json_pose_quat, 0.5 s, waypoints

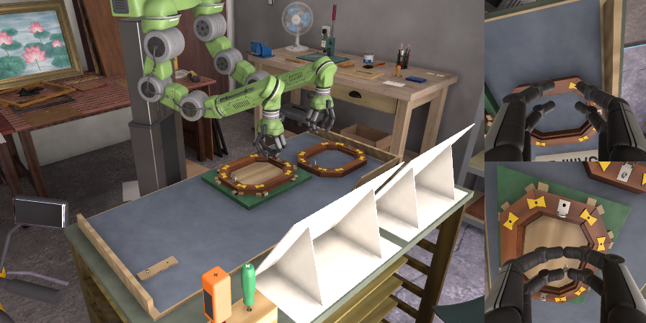R 479 -202 982, 0 -1 -100, 97 -23 0, 0, tips 19 -8 130, 18 5 130, -18 10 131, -18 -9 131. L 608 102 985, 0 0 -100, 67 75 0, 32, tips 19 24 146, 18 -24 147, -18 -24 147, -18 24 147. Base. Camera 835 -1450 1633, -31 83 -46, 94 34 -2
{"right": {"position": [0.479, -0.202, 0.982], "rotation": [0.004, 0.786, 0.619, -0.004], "gripper": 0.000, "thumb": [0.019, -0.008, 0.130], "index": [0.018, 0.005, 0.130], "middle": [-0.018, 0.010, 0.131], "ring": [-0.018, -0.009, 0.131]}, "left": {"position": [0.608, 0.102, 0.985], "rotation": [0.001, 0.356, 0.935, -0.002], "gripper": 0.032, "thumb": [0.019, 0.024, 0.146], "index": [0.018, -0.024, 0.147], "middle": [-0.018, -0.024, 0.147], "ring": [-0.018, 0.024, 0.147]}, "base": [0.000, 0.000, 0.000]}

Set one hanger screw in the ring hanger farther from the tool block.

{"right": {"position": [0.504, -0.109, 0.973], "rotation": [0.000, 0.780, 0.625, -0.002], "thumb": [0.019, -0.007, 0.130], "index": [0.018, 0.002, 0.129], "middle": [-0.018, 0.005, 0.128], "ring": [-0.018, -0.005, 0.128]}, "left": {"rotation": [0.001, 0.356, 0.934, -0.003], "index": [0.018, -0.024, 0.146], "ring": [-0.018, 0.025, 0.146]}}
